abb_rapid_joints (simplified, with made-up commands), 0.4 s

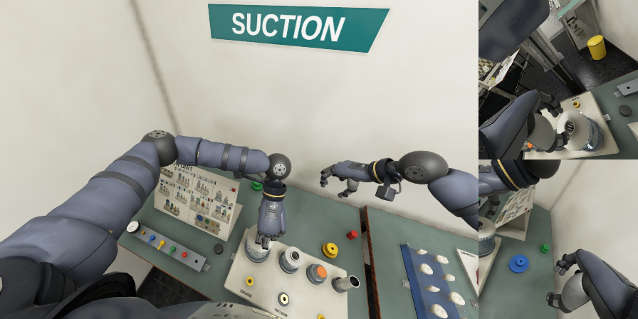R joints 49 68 -51 116 82 -59 -9, 480 -240 1082, 0 0 -100, 64 77 1, 42, tips 15 18 124, 24 75 126, 6 75 125, -10 40 66, -21 39 60. L joints 78 12 -96 98 114 -85 -94, 317 -21 1021, 1 0 -100, 100 4 1, 36, tips 15 -21 124, 24 -72 125, 6 -72 126, -10 -41 66, -21 -39 60. Torso joints 829. Base. Camera 129 14 1541, 67 13 -73, 19 -98 0
T_ROB_R: MoveAbsJ [48.6,67.7,-50.7,116.2,82.3,-59.5,-8.8], v10, fine, tool0;
T_ROB_R: g_MoveTo 41.7;
T_ROB_R: Set_thumb [15.4,18.4,124.5];
T_ROB_R: Set_index [23.6,75.0,125.6];
T_ROB_R: Set_middle [6.0,75.4,125.4];
T_ROB_R: Set_ring [-9.9,40.0,66.1];
T_ROB_R: Set_little [-21.2,38.8,59.9];
T_ROB_L: MoveAbsJ [77.6,12.0,-96.1,98.2,113.6,-84.8,-93.8], v10, fine, tool0;
T_ROB_L: g_MoveTo 36.1;
T_ROB_L: Set_thumb [14.9,-21.0,124.4];
T_ROB_L: Set_index [24.1,-72.0,125.1];
T_ROB_L: Set_middle [5.9,-72.3,125.8];
T_ROB_L: Set_ring [-9.8,-40.7,66.0];
T_ROB_L: Set_little [-21.4,-38.8,59.7];
Set_torso [829.2];
Set_base [0.0,0.0,0.0];

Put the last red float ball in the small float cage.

T_ROB_R: MoveAbsJ [48.5,67.6,-50.8,116.2,82.2,-59.4,-8.8], v10, fine, tool0;
T_ROB_R: Set_thumb [15.4,18.5,124.5];
T_ROB_R: Set_index [24.3,75.0,125.6];
T_ROB_R: Set_middle [6.0,75.3,125.4];
T_ROB_R: Set_ring [-9.9,40.0,65.9];
T_ROB_R: Set_little [-21.4,39.2,59.5];
T_ROB_L: MoveAbsJ [76.8,20.8,-99.4,106.4,111.1,-85.1,-99.4], v200, fine, tool0;
T_ROB_L: Set_thumb [15.0,-21.0,123.7];
T_ROB_L: Set_index [24.0,-71.3,125.1];
T_ROB_L: Set_middle [5.8,-72.3,125.7];
T_ROB_L: Set_ring [-9.9,-40.9,65.7];
T_ROB_L: Set_little [-21.0,-39.3,59.2];
